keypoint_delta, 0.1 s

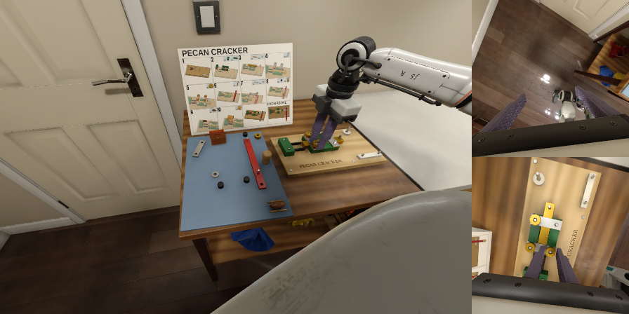R 267 381 438, 0 100 0, 25 0 -97, 30. L -440 252 -12, 0 100 0, 66 0 76, 128. Base. Head -29 46. Camera 442, 0 72 70, 100 0 0

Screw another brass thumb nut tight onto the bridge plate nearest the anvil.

R500500500479500489521500511 L500500500 B500500500
